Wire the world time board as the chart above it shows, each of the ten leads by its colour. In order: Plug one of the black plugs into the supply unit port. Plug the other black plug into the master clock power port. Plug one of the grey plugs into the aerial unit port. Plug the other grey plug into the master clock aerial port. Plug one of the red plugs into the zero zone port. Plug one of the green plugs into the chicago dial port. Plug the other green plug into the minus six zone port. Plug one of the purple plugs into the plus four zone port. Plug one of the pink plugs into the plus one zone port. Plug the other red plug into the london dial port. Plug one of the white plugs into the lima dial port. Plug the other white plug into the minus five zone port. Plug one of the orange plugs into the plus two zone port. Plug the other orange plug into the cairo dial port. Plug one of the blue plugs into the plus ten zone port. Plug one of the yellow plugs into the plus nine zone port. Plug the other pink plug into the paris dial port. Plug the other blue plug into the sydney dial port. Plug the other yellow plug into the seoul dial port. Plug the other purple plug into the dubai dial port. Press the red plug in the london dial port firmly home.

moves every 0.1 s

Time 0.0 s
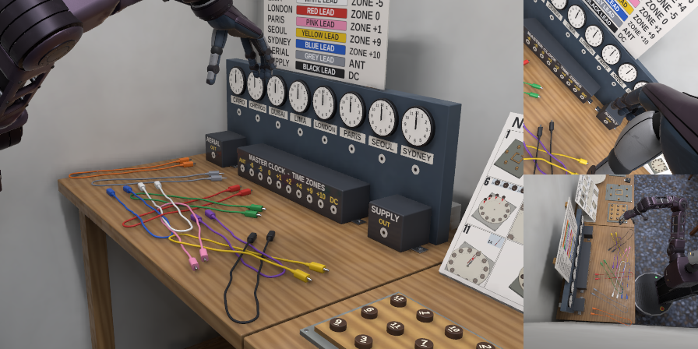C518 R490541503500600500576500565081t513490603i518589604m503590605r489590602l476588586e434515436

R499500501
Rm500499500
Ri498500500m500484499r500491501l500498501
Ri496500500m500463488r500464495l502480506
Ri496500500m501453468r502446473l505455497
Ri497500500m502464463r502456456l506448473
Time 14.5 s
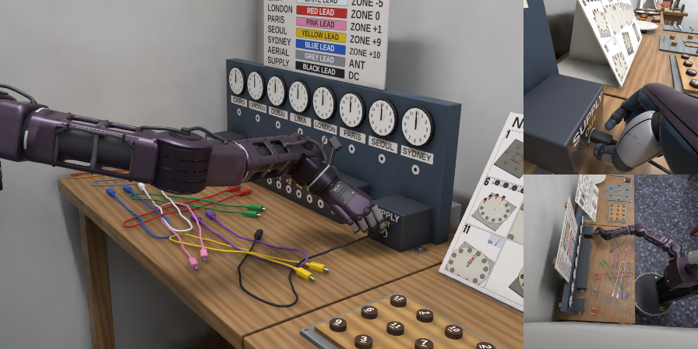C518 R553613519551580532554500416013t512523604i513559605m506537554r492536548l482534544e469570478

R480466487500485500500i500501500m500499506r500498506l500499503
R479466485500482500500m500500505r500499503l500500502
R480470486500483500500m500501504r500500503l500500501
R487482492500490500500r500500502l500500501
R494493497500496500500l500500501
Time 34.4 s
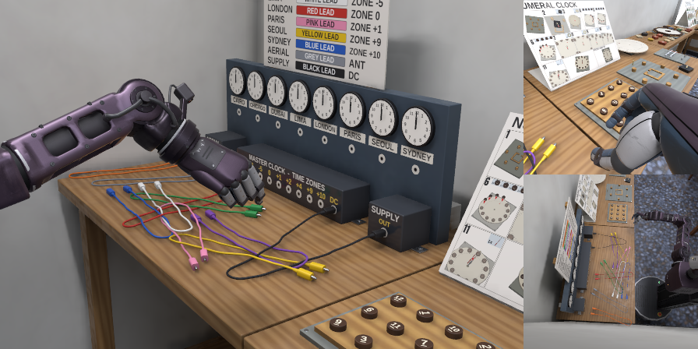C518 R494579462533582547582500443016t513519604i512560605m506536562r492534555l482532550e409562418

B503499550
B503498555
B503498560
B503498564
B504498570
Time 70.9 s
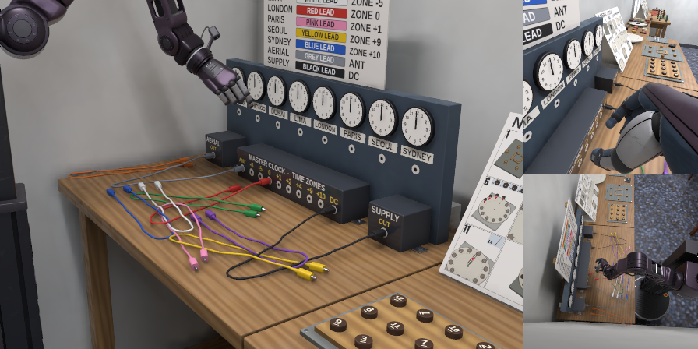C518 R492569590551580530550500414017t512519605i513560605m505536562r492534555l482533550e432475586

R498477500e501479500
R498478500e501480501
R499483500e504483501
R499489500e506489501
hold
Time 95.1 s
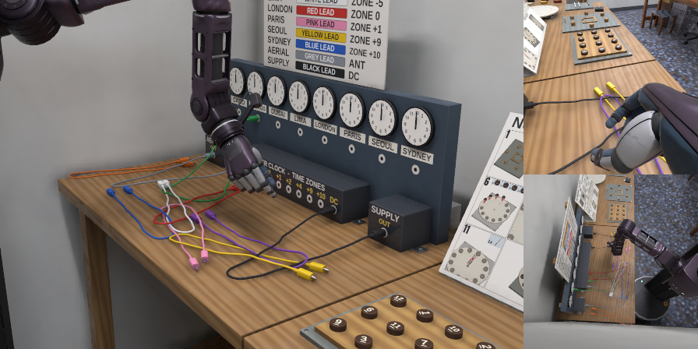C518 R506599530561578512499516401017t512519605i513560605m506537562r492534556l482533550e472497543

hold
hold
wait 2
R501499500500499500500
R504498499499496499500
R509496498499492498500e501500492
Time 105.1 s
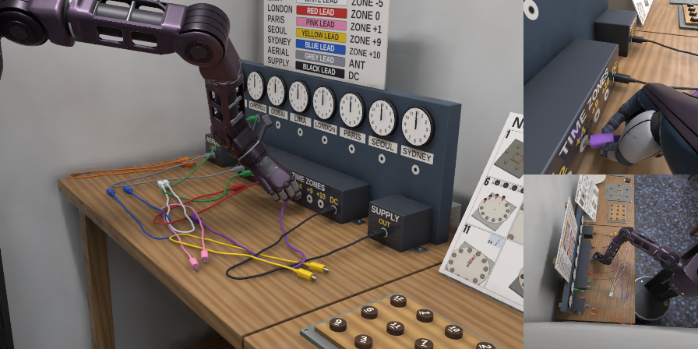C518 R519617570544578546554518418001t505529604i513549605m505537554r491535549l482534544e475528530

R499499502t503513496i502486495r500501498
R497499503m500500499
R496500504i502486494
R495500505i503485494
R495500505
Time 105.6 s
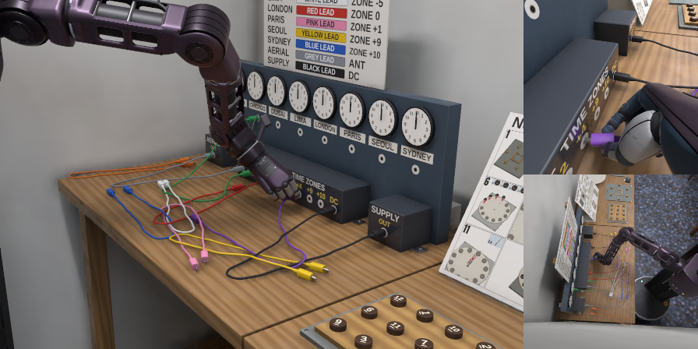C518 R519617571544578545553518417001t505530604i513548605m506538553r492536547l482535543e475528531

R495499506
hold
hold
R498500504
hold
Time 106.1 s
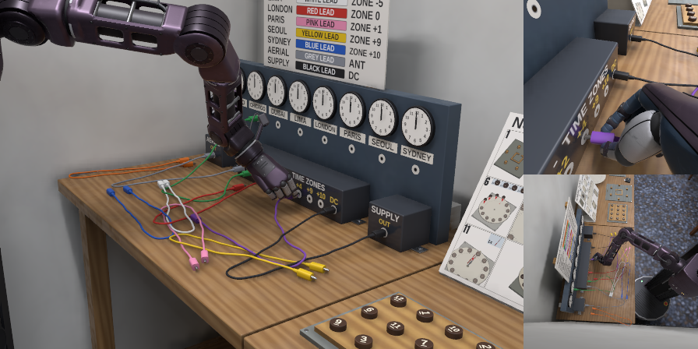C518 R517616571544578545553518417001t506530604i515549606m506538553r492536547l482535543e475528531

hold
hold
R498501505t502515495i502483493
R497501507t503522490i503476488
R498501507t504523490
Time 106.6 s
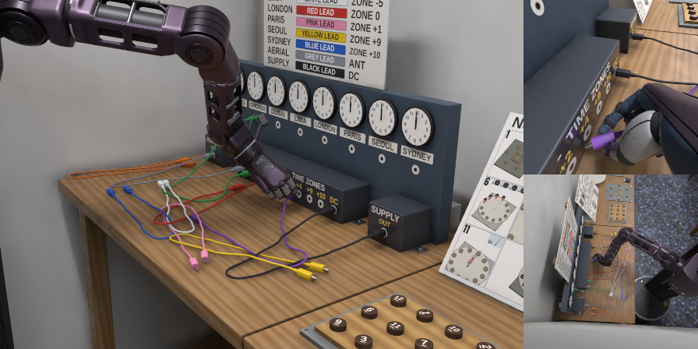C518 R517617573544578546554518418000t501533602i518543604m506538553r492536547l482535543e474529532

R500500504t513514496i499487494
R502499502t516503502i499499500
R502499502t508496503
R501500502t506500501i499503503
Rt505492505i498511506m500499510r500497508l501498507
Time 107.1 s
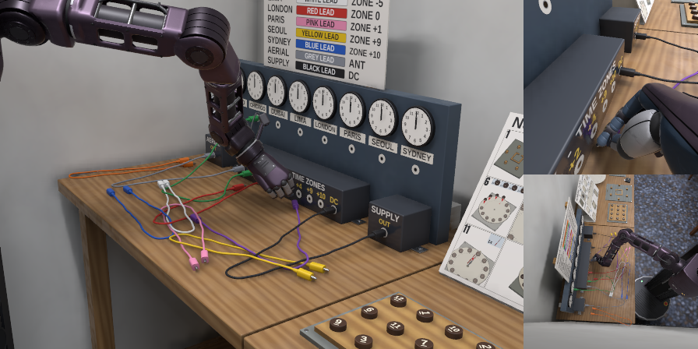C518 R518617574544578546554518418000t508544599i516531599m505538553r492536547l482535543e474529532

Rt504490505
Rt504492505i498510505
Rt506494502i499507503
Rt506496502i499505502m500500498r500501499l500500499
Rt506497501i499503501r500500498l500500498
Rt505497502i500504502m500500497r500500498
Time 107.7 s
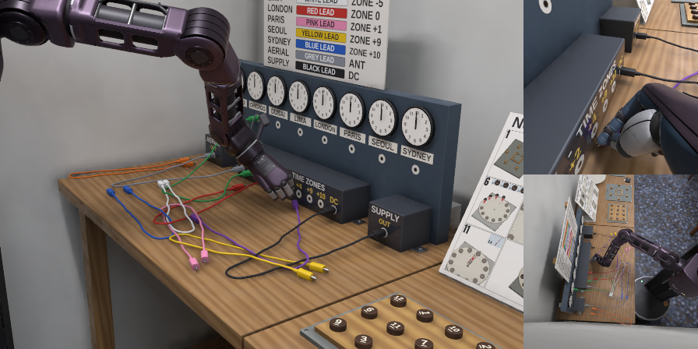C518 R518617574544578546554518418000t507542601i516534602m506537560r492534553l482533548e474530532

Rm500500497r500500498l500500498
hold
Ri500504502l500501498
R496499498t504497501r500501499
R495499497i501504502
R496500498t503495502i500506502
R498500500t503496502i500506502m500500501r500500501l500499502
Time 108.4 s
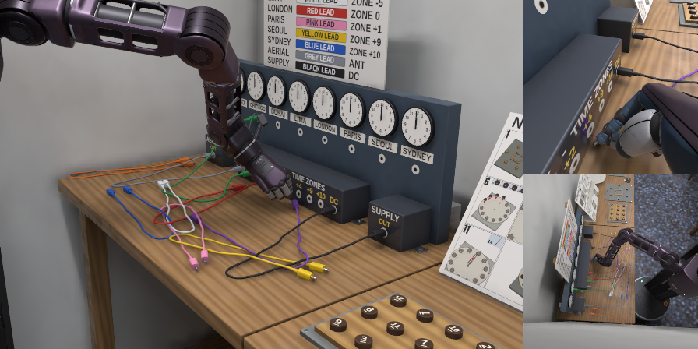C518 R517617574544578546554518418000t507542601i516535603m506537558r492534551l482534546e474529532

Rm500500502r500500502
hold
Ri501505502m500500502r500500502l501500502
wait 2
Rm500500501
hold
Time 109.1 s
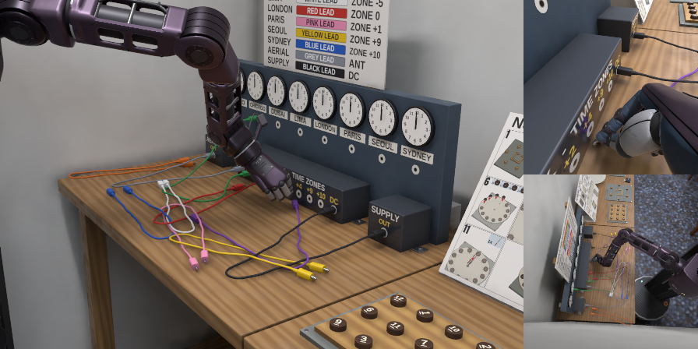C518 R517617574544578546554518418000t508540602i517537604m505537561r492533555l482533549e474529532

Rt502497501r500499501
hold
hold
hold
Rt502498501
Rr500500499
hold
hold
hold
Ri501503501
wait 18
Ri500503501
hold
hold
hold
hold
hold
hold
hold
hold
Rt502498501
hold
hold
hold
hold
Ri501504501
hold
hold
hold
hold
hold
hold
hold
R499487498500498499500t502498501
R499477496499494499500t502493502i500508503
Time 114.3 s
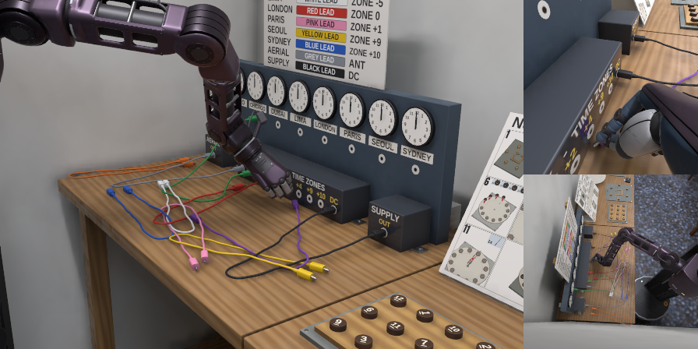C518 R517614573543577546555518419000t508540602i517537604m505537561r492533554l482533549e475528531

R500476492498486498500t502484502i500516504m500500501r500500501
R501483489497478497500t502480501i499522503l500500501
R502489486497474496500i499518501
R502491485497472496500t501491500i498511499
R501492484498472496500
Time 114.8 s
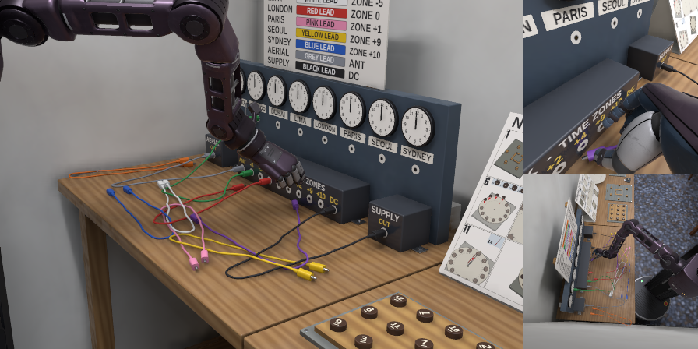C518 R517607567527578557584510447016t510519604i516559606m505537562r492533555l482533550e474517521

R501493484498473496500t502499500
R502495483499473495500t501500500i498500499
R503498484499473495500t501500500
R502504487500472495500t501500501
R501510490500474496500i499500500
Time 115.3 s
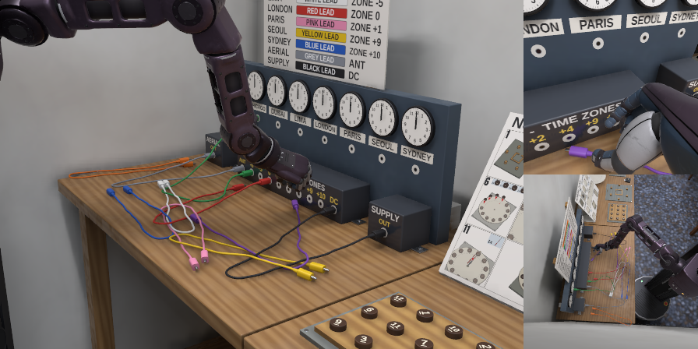C518 R518606560506577563599502487017t511519604i514560605m505537562r492533555l482533550e473513515

R499518495500482497500t501500501i499500500
R498521500500491499500
R498514502
hold
hold
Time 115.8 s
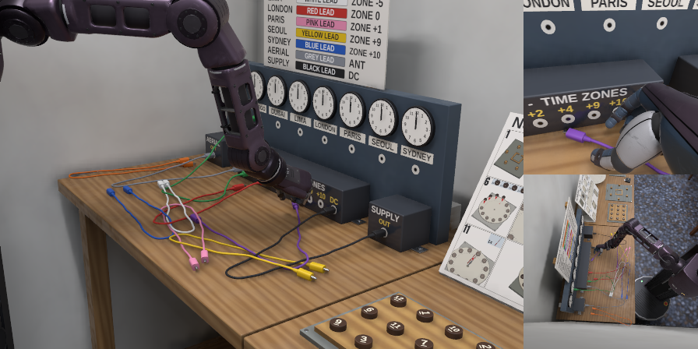C518 R518613559497577563600500505017t512519605i513560606m505537562r492533555l482533550e474519519

hold
R502505510t501504499i500496499
R505511518499501499500t501511498i501490498m500500498r500501499l500500499
R505515520t500505499i500496499m500499500r500501500
R504515515t501510498i501491498m500500498r500500498l500500498
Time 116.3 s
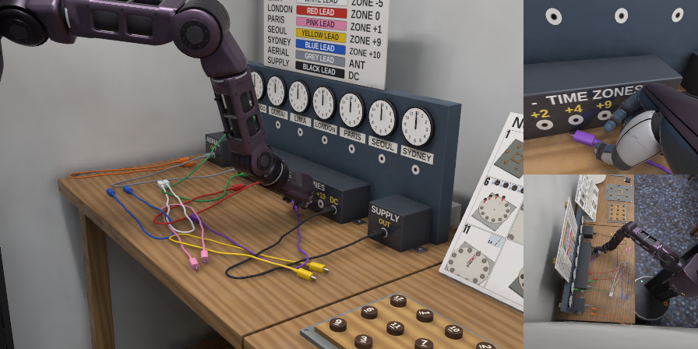C518 R520618565498578563600500504006t513526603i513553604m506536561r492534555l482533549e474524523

R501514508t500496501i499504501m500500501r500500501l500500501
R499513502
R499508500l500500501
hold
hold
Rt499505500i500496500
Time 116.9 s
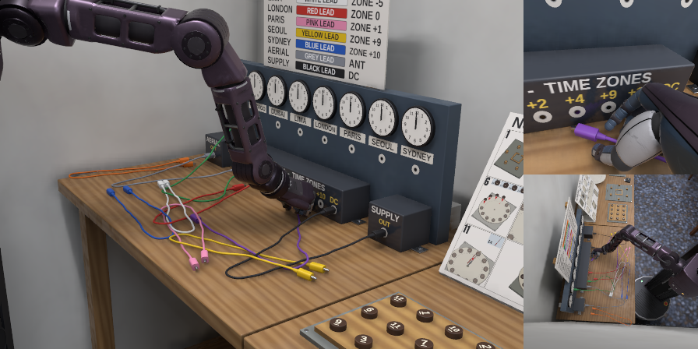C518 R520622566498578563600499504011t514523604i513556605m506537562r492534556l482533550e474529526

R499501502
hold
R499501503t499504500i500496500
Rt498504500i500496500
Ri500496500
